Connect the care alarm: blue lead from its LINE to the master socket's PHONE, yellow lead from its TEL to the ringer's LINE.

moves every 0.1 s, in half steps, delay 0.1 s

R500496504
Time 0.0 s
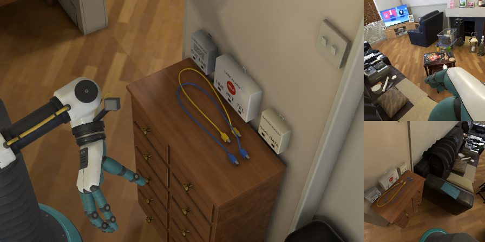C552 R475760404567566465456497410096t515488623i521606624m504606625r487607622l472604602e392731399

B501502504
B503507516
R500498506 B506514532
B509520546
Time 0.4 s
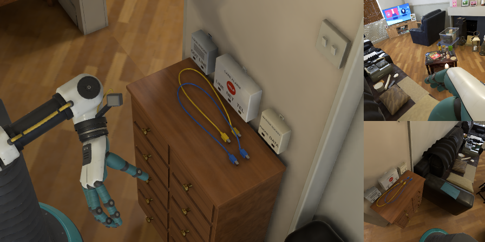C552 R479760412568566469460498408096t515488623i521606624m504606625r487607622l472604602e396730405

B511525557
B512529566
B512531571
B512531571
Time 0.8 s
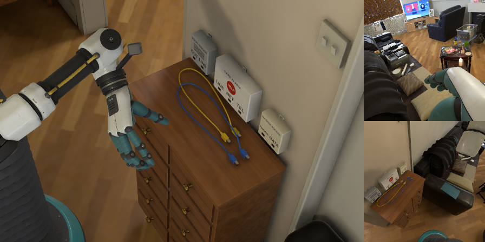C552 R492760453573566481478497402096t515488623i521606624m504606625r487607622l472604602e412730428

B512530569
B511526561
B509521549
B506515534
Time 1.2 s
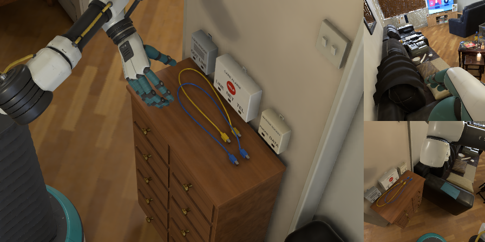C552 R496760493575566495496497400096t515488623i521606624m504606625r487607622l472604602e422731453

B504508519
hold
hold
R498496500
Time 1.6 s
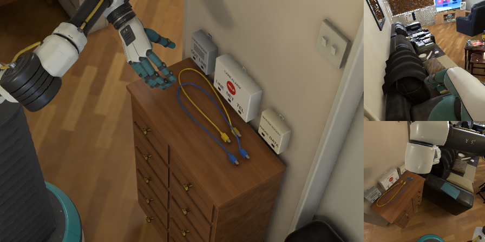C552 R497760499575566498499497400096t515488623i521606624m504606625r487607622l472604602e424732458

hold
hold
hold
hold
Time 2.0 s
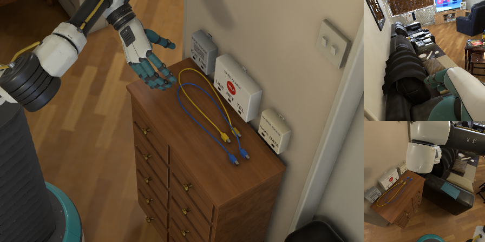C552 R496760499575566498499497400096t515488623i521606624m504606625r487607622l472604602e424731458

hold
hold
Ri499500500m500493500r500499500
Ri497500500m500467494r500480501l501492504
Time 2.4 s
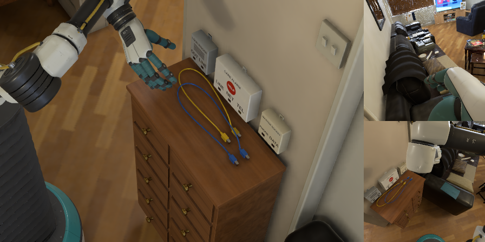C552 R496760499575566498499497400096t515488623i521606624m504605625r487606622l472604602e424731458

Ri495500500m501445473r501448487l503463506
Ri495500500m502450457r502438457l507439486
Rm502473461r502459447l506447460
Rl504474456
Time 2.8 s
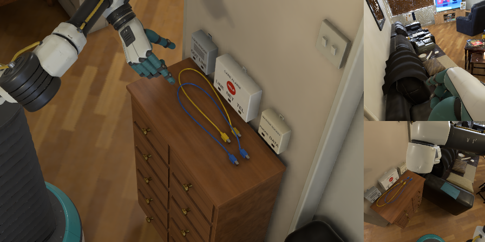C552 R496760499575566498499497400072t515488623i515605624m506545585r489541582l478542589e424731458

Rm501497492r501499488l500497474
Rm500500495r501500498l500500492
Rm500500496r500500498l501500498
Rr500500496l501500496
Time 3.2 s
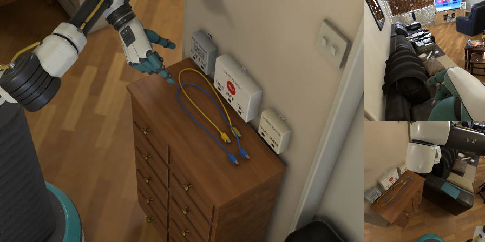C552 R496760499575566498499497400072t515488623i515605624m506544575r490540569l479538563e424731458

Rr500500498l500501497
Rr500500499
R498500504502500500500t500510502i500484502l500500499
R498506506508502502500t500512502i500483502
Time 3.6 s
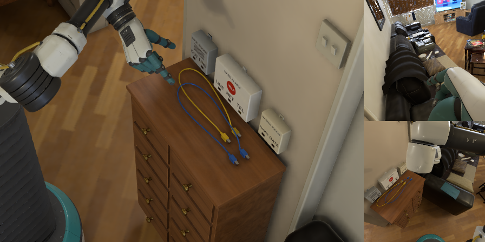C552 R496760499575566498499498400061t515493624i515596625m506543574r490540567l479539560e424731458

R497518510518504507500t500513501i500485501
R499532514529508512500t500510500i500489500
R501542522539510516500t500509500i500489500
R500552532547512521500t500510500i500489500
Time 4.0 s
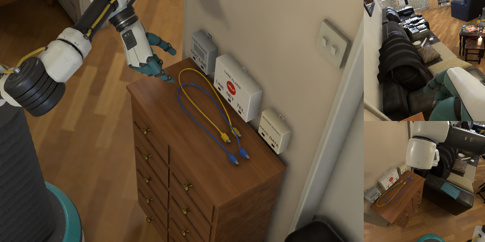C552 R496769503569572511492522403040t515507625i515580626m506543574r490540567l479539559e427735457

R504558540551514523500t500509500i500488500
R507560550553516523500t500508500i500488500
R511562561555516523500t500509500i500494500
R514560567553516523500t500509499i500495499
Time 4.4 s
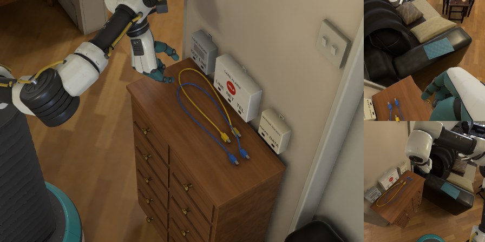C552 R497781513560575529477551417025t515516625i515568626m506543574r490540567l479539559e434743457

R520560571551516523500t500511499
R522564577549518523500t500507499i501489498m500500499r500500499
R524566579549518523500t500502500i500499500m500501500
R524566579547518521500t500501500i500499500
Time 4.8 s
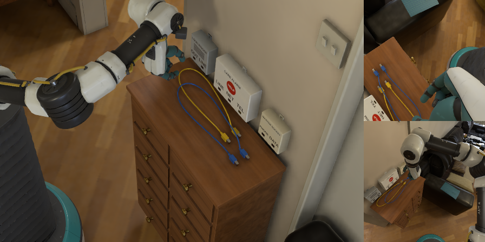C552 R502795530553570548457571444012t515526624i516561624m506543574r490540566l479539559e441748462

R522568579547518521500t501517496i502488496m500500499r500501498l500501499
R516566577547518523500t500502500i500502500m500500501r500501500l500500501
R512566577547518525500t500506499i500496499m500500499r500501500l500500499
R508566573547518525500t499493502i498509503m500500501r500500501l500500501
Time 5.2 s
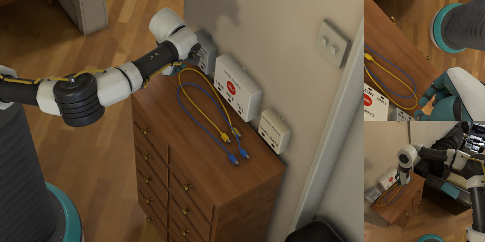C552 R506810547550560562438575476005t515532623i516560624m506544574r490541565l479539559e446754467

R502562564547520523500
R499554558549520523500i499506501
R495544550549520523500
R492540544549522523500
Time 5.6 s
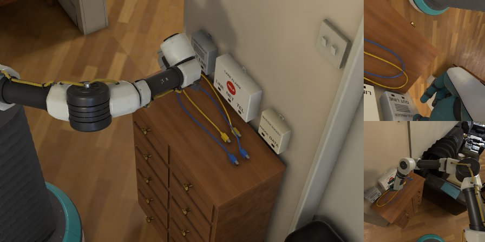C552 R507821560551546573425565511011t515528624i515565625m506544574r490540566l478539560e450764467

R490532535549526523500
R490524529549528521500
R491518522547532519500
R491514516543536518500
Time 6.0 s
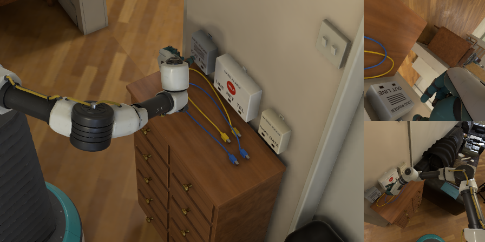C552 R507827566561530574422542547012t515528624i515565625m506544574r490540566l478539560e449778461

R489510513539540518500
R487508511531544516500
R485508509525546515500
R488506505519546515500
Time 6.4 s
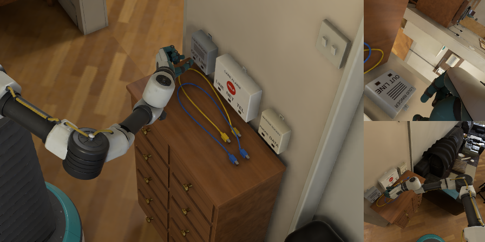C552 R506830567581524554442515580012t515528624i515566625m506544574r490540566l478539560e444797455

R490506499509544515500
R494504494505546514500
R499502484501548514500
R505502474499548514500
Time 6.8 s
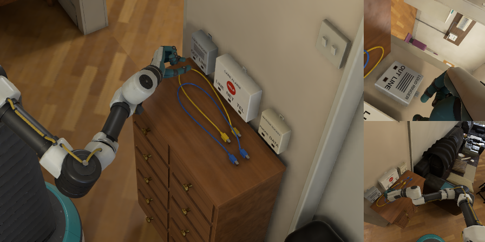C552 R506832564590530530467508594012t515528624i515566625m506544574r490540566l478539560e438817456

R512502465497550516500
R517502455497552516500
R521504447499554514500
R527508439501558514500
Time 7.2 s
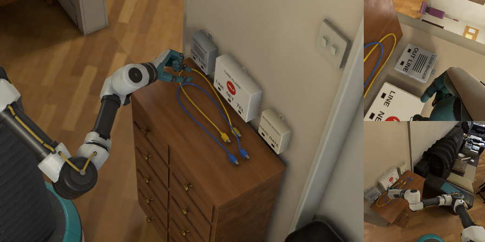C552 R510834553591541495502507600012t515528624i515566625m506544574r490540566l478539560e434829462

R532512434501560514500
R538516430503558514500
R546520426505556512500
R556528423507556510500
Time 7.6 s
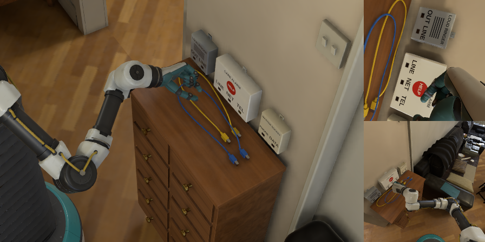C552 R517838537576552461542506590012t515528624i515566625m506544574r490540566l478539560e433836470

R567534422508554508500
R577540420510548507500
R578540424512540503500
R572536430512532501500
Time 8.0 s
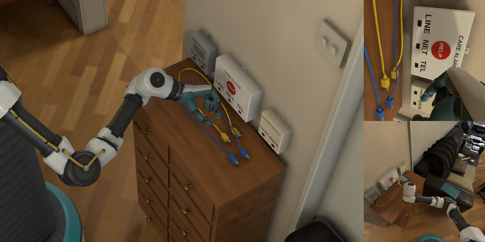C552 R532848520555560442571503571012t515528624i515566625m506544574r490540566l478539560e436836475

R555526443508524500500
R538516458506516498500
R521508475504508498500
R509500488
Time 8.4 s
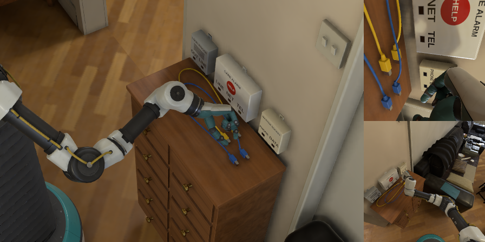C552 R541853511547563439579500561012t515528624i515566625m506544574r490540566l478539560e438835477

hold
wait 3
R496494500
R496492500
hold
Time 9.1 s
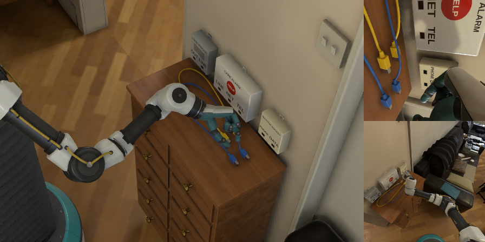C552 R541853510547563439579500561012t515528624i515566625m506544574r490540566l478539560e438834476

hold
R496502500
R496510500
R498524498
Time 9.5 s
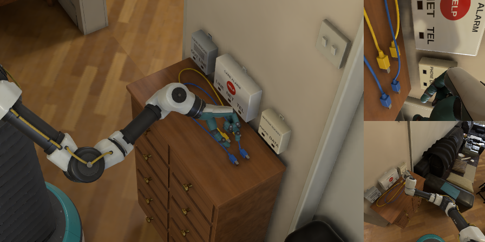C552 R541853510547563439579500561012t515528624i515566625m506544574r490540566l478539560e437835476

R500534498
R498542496
R498544496
R500540496
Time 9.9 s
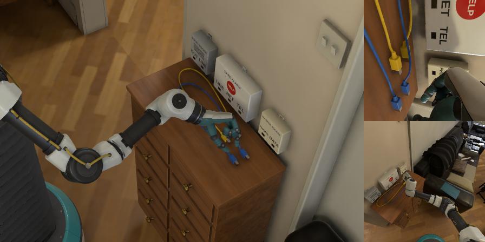C552 R541861509547563439579500561012t515528624i515566625m506544574r490540566l478539560e435838478

R502534496
R502528496
R500522494
R500514496
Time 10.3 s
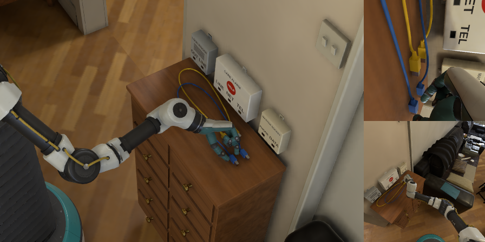C552 R542870508547563439579500561012t515528624i515566625m506544574r490540566l478539560e433841480

R500508496
hold
hold
hold
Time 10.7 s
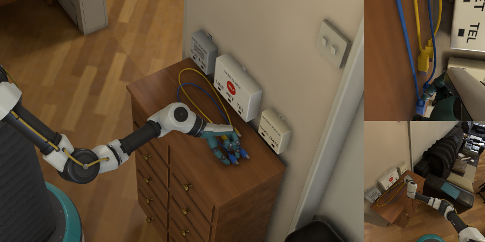C552 R542871508547563439579500561012t515528624i515566625m506544574r490540566l478539560e433841480

Rt500506500i500496500
hold
Ri500496500
Rt500505500i500496500
Rt500504500i500496500
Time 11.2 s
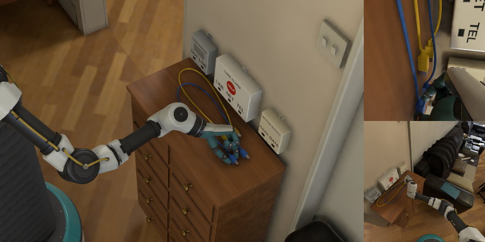C552 R542871508547563439579500561004t515533624i515562625m506544574r490540566l478539560e433841480

Rt500505500i500495500
Rt501503499i501496499l501500499
Rt501507497i501492497m500500497r500500498l501500498
Rt501511496i502489496r500500497l501500497
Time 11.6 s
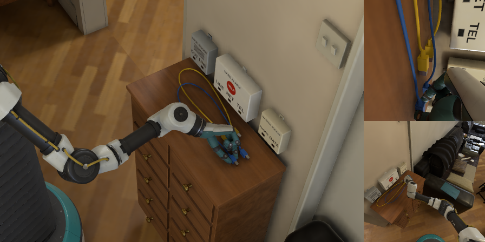C552 R542871508547563439579500561002t515535625i516560626m506544574r490540566l479539559e433841480

Rm500500497
Rt501512496m500500497r500500497l500500497
Rm500500497r500500497
Rm500500497l500500498
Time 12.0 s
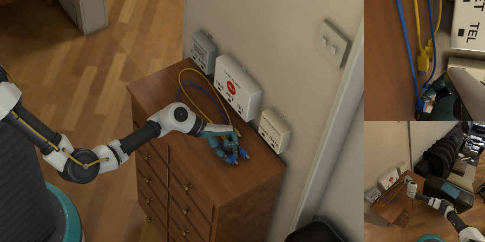C552 R542871508547563439579500561001t515536624i516559625m506544570r490540562l479539556e433841480

Ri502489496m500500497r500500497l501501498
hold
R498494502m500500497r500501497l500501498
R498488502498498500500
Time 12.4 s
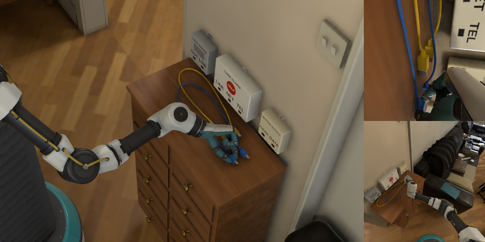C552 R542871508547563439579500561001t515536624i516559625m507544567r491540559l479540553e433841480

R496480502494494500500m500500497l500501498
R494472504490492501500r499501499
R489466511484488503500
R485458523478482505500
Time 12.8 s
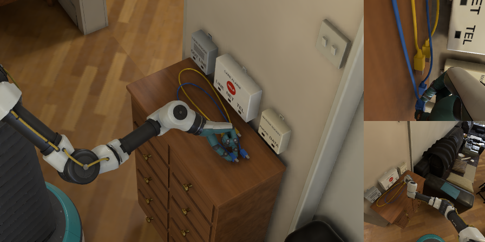C552 R542867509550560438576504565001t515536624i516559625m507544564r490542557l479541551e434840479

R478456535470476504500t502511497m500501499r500501499l500500499
R471458548462470506500
R465464558458468508500
R460466564454464507500
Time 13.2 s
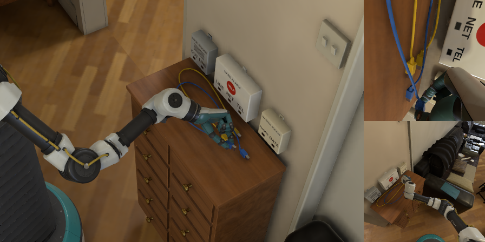C552 R537858518561545435560527575001t515536624i516559625m507545563r490542556l478541551e433842483

R458472566454464507500
R458476566452464507500
R460482566451462509500
R462488562451462509500
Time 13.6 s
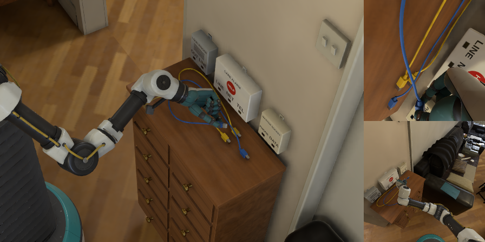C552 R530853531574529440540553575001t515536624i516559625m507545563r490542556l478541551e429849496

R463494560452462507500
R463500558452462507500
R463504556452464507500
R463506554452464507500
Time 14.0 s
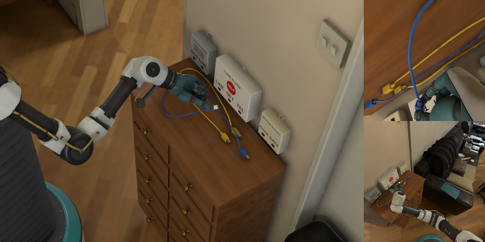C552 R523853544588515455517579559001t515536624i516559625m507545563r490542556l478541551e423853509

R469508552454464507500
R477510549456466507500
R486512541460470506500t503512496i501490497r500501500
R494514534464472506500
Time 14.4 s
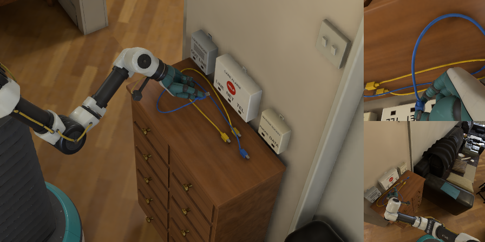C552 R518855556596508475500595531001t515536624i516559625m507545563r490542556l478541551e417855519

R503514526472476506500
R509512519478482505500
R509510511484488501500
R506506506490492501500
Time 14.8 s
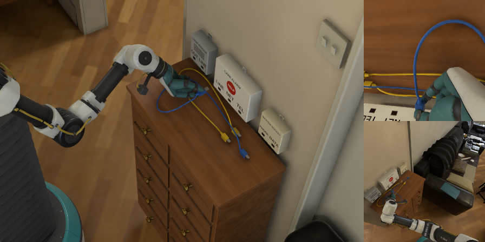C552 R519859562599508489493599511001t516536624i516559626m507545563r490543556l478541550e417854522

R502500502
R500498500498498500500
hold
Rt501511497
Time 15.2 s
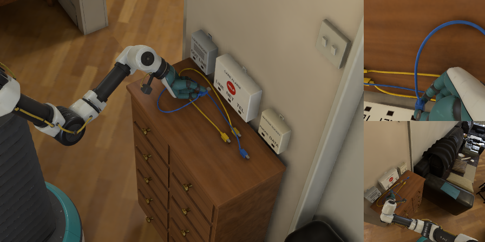C552 R520860563599508491492599507001t516536624i516559626m507545563r490543556l478541550e417854523

hold
R500496500
R504496498496500502500
R512494497490500501500
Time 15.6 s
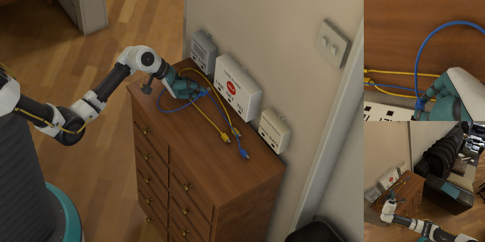C552 R521860562599509491492599507001t516536624i516560626m507545563r490543556l478541550e418854523

R520494497484500503500
R522496499484500505500
R522494501488500503500
R518494503494500502500
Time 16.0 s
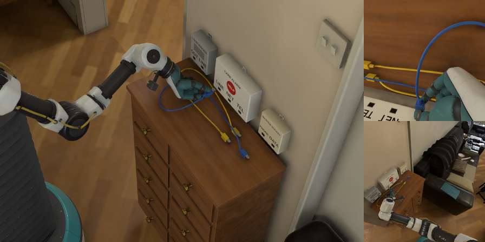C552 R525860562599511490489599496001t516536624i516560626m507545563r490543556l478541550e422850527

R514496507
R508496506
R504496506
R502496504
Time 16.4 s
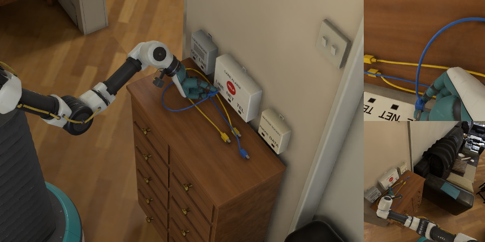C552 R528860563599511490488599494001t516537624i516560626m507545563r490543556l478541550e423848529

R502496502t500510496i502488496
hold
hold
hold
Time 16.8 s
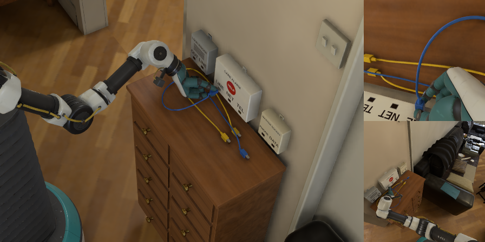C552 R529860563599511490488599494001t516536624i516559625m507545563r490543556l478541550e424848529

R502496502t500518493i503481492m500500501r500500501l500500501
R504496504t502529487i505471485
R506494504t502531485i505469483
R510494507i505469484r500500499
